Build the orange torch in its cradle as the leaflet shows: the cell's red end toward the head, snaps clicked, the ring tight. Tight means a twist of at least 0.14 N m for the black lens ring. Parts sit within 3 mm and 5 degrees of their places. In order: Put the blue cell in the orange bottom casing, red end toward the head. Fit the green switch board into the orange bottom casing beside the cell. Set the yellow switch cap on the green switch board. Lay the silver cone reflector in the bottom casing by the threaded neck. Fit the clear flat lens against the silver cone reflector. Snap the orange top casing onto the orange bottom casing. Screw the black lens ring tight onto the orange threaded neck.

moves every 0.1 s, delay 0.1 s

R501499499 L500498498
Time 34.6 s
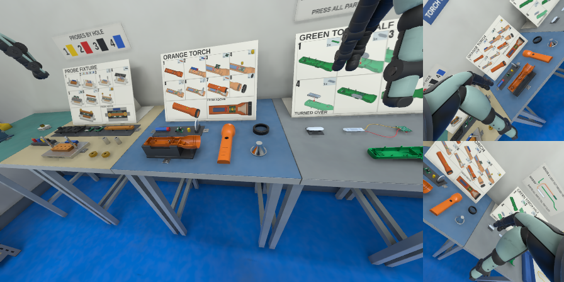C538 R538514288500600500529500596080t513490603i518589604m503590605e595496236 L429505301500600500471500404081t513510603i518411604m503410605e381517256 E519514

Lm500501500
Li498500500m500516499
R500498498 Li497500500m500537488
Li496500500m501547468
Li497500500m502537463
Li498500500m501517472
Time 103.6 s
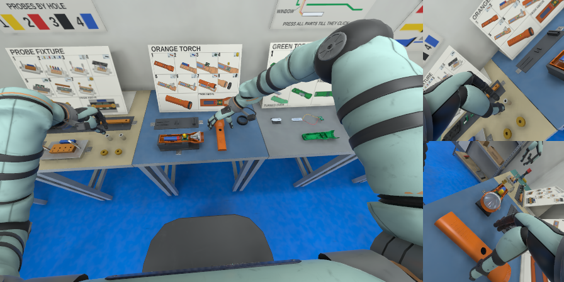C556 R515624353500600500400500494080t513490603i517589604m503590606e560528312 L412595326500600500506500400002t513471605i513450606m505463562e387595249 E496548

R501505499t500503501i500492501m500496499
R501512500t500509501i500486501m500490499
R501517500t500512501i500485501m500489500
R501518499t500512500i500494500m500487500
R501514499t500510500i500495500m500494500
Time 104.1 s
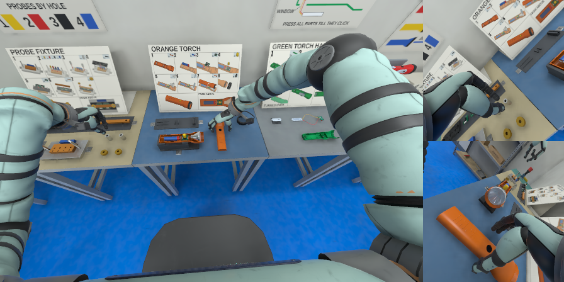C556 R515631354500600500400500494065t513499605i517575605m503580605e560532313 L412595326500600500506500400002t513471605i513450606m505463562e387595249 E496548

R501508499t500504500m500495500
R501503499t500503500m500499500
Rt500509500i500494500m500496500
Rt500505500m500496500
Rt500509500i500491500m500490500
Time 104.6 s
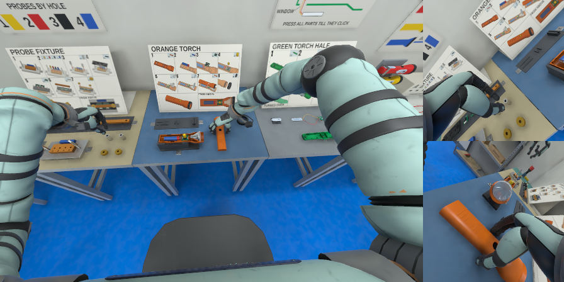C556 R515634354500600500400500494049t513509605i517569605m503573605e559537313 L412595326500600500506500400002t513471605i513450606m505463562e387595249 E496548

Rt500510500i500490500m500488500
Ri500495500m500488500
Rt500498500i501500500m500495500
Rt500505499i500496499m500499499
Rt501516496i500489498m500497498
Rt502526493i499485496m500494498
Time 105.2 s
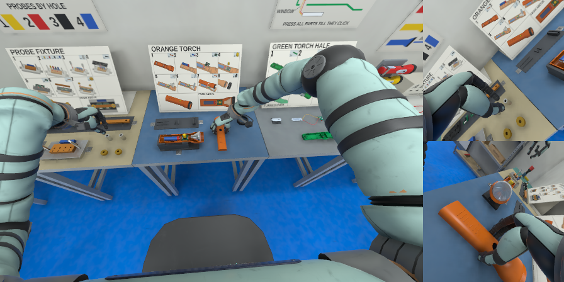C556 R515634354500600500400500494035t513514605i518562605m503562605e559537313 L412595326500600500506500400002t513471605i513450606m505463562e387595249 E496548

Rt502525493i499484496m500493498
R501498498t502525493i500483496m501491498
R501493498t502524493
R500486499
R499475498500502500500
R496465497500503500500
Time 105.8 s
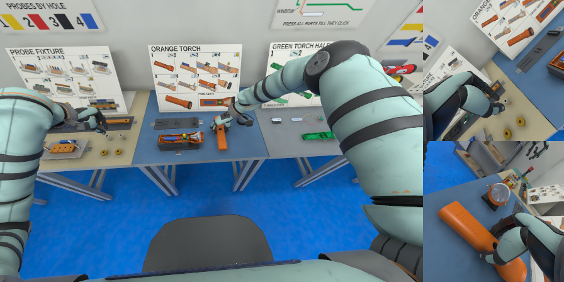C556 R515632353500600500400500494033t513516604i519561605m504562605e560534313 L412595326500600500506500400002t513471605i513450606m505463562e387595249 E496548

R489458494500506500500
R482457492500511500500
R478462491500516500500
R476471490499521501500
R476484490499526501500
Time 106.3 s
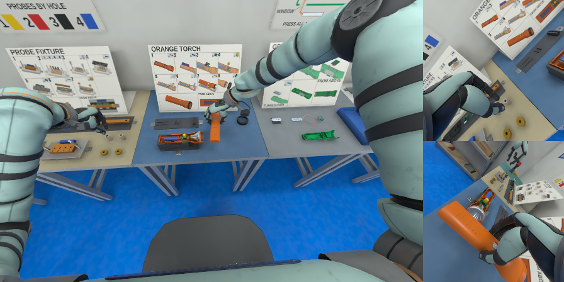C556 R507611351500600501401500512032t513517604i519561605m504562605e557514308 L412595326500600500506500400002t513471605i513450606m505463562e387595249 E496548

R476494490500530500500
R476498489500531500500
R475499488500532500500
R475499488500533500500t503524493m499491497
R475498489500533500500
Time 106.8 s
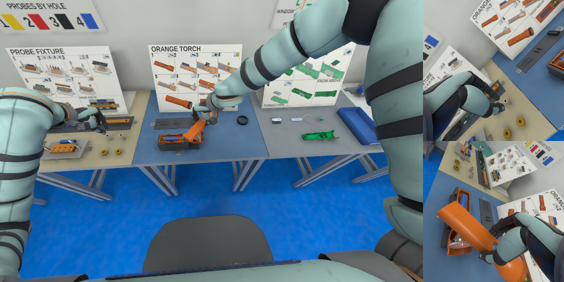C556 R493607345500600499423500564032t513517604i519561605m504562605e554510305 L412595326500600500506500400002t513471605i513450606m505463562e387595250 E496548

R474498489501533500500
R474498489501532500500
R477499490501529500500
R480500492501525500500
R484506494501518500500
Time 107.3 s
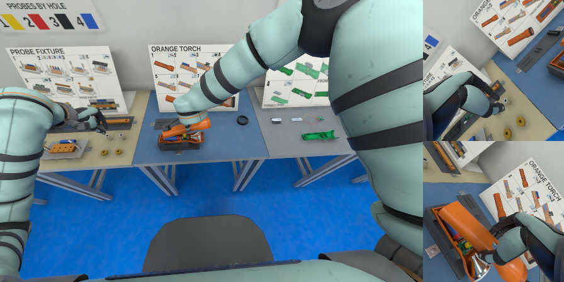C556 R479607340500600499474501597032t513516604i519561605m503562605e539513303 L412595326500600500506500400002t513471605i513450606m505463562e387595250 E496548

R488514494500511501500e481521501
R494517496500505501500e491522505
R499515499e495517504
R501508500e497510502
R501501499501500500500e498505501
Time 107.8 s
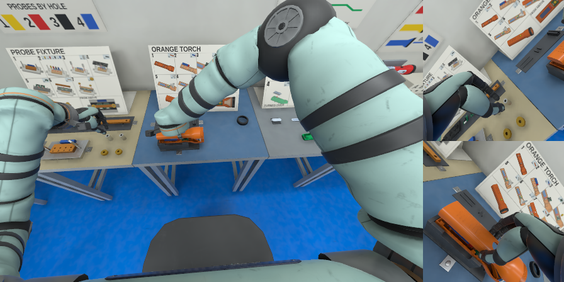C556 R473615338500600499493501600032t513516604i519561605m503562605e530521303 L412596327500600500506500400002t513471605i513450606m505463562e387595250 E496548

Re498502500
hold
hold
R502504500
R503510499500500501500e503514506
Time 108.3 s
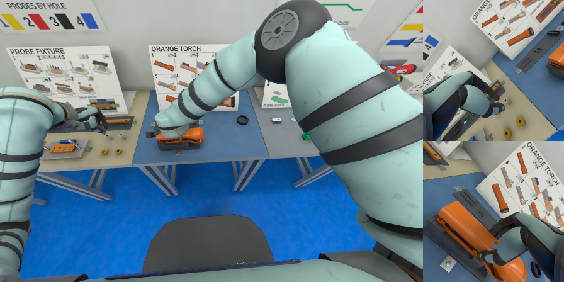C556 R473615338500600500493500600032t513516604i519561605m503562605e529521303 L412595326500600500506500400002t513471605i513450606m505463562e387594250 E496548

R502509499e504516507
R502506500e502513505
R501502499e501506502
Re499504501
R501499499
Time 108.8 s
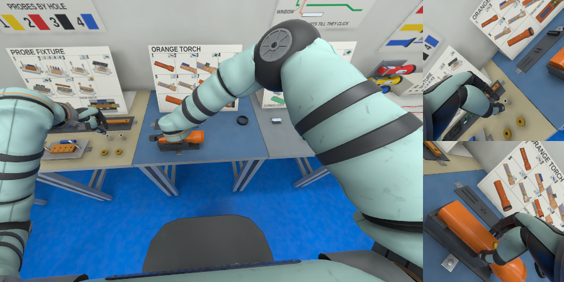C556 R474620338499600500494500600032t513516604i519561605m503562605e531526305 L412596327500600500506500400002t513471605i513450606m505463562e387595250 E496548

hold
Rt502519496i499487497m501494499
Rt501506499i499495499m500498499
R501499499500501500500t500499500i500501500m500501500
Rt500499500
Rt500499500i501502500m500502500
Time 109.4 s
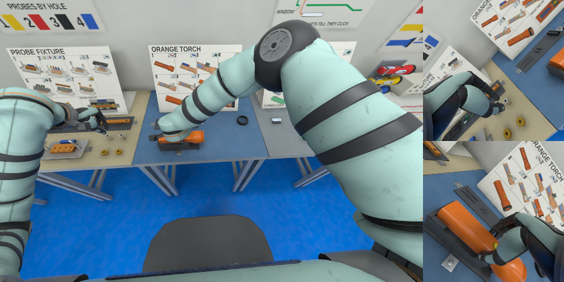C556 R474620338499600500494500600036t513514605i518562605m503563605e531527305 L412596327500600500506500400002t513471605i513450606m505463562e387595250 E496548

Rt500498500i500502500m500503500
Rt500495500i500506500m500506500
Rt500493500i499507500m500507500
Rt500495500m500504500
Rm500502500
R501497499
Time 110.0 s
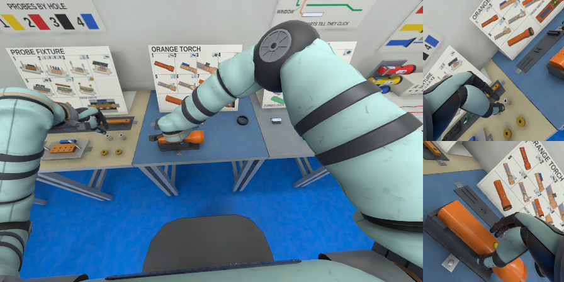C556 R474620338499600500494500600050t513508605i518570605m503570605e531527305 L412596327500600500506500400002t513471605i513450606m505463562e387595250 E496548

R501489499
R504480500t500498500i500503500m500503500 L503498499
R516478506t500492500i500508500m500509500 L510500500
R529482513t500490500i500510500m500511500 L519502503
R540489520 L531503506
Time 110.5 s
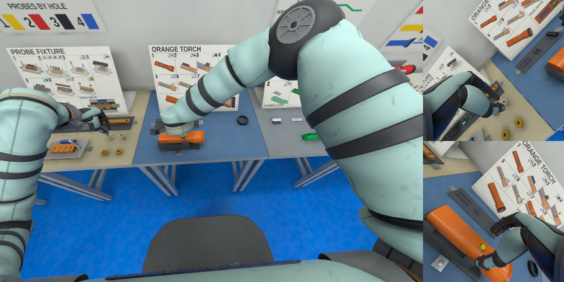C556 R478613340499600500494500600059t513503605i518576606m503576605e535521305 L415596327500600500506500400002t513471605i513450606m505463562e388595250 E496548

R548495523 L541505507
R550498524 L545507507e518507523
R550498524 L546507507e523509524
R550498523500500499500 L546507507e525508524
R549498523 L546507507e527507524
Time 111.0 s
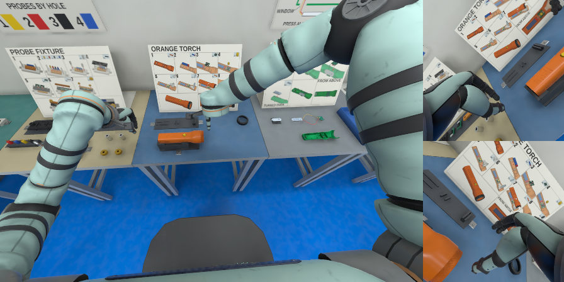C556 R504611354499600500494500600071t513497605i518581605m503582605e555517308 L437601331500600500506500400002t513471605i513450606m505463562e395597261 E496548

R549499523 L546507507e529507523
R550501523 L546507508e531506521
R548508523e536517501 L545507507e532505519
R545515522e533523501 L543508506
R541523519e522525502 L534512505
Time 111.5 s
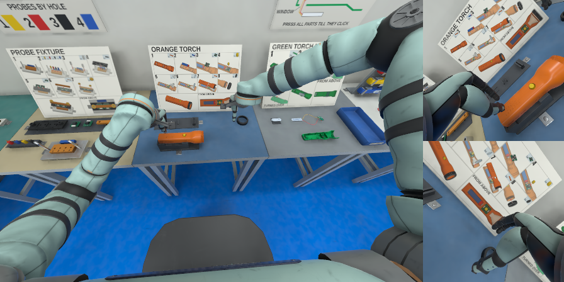C556 R530614367499600500494500600071t513497605i518581605m503582605e575520308 L462606336500600499506499400002t513471605i513450606m505463562e412600273 E496548

R534526516e514526503 L522517503
R523522511e508523503 L510518500
R514515506e506518502 L503516499
R507506502e504511501 L500507499
Re501506501 L499501499
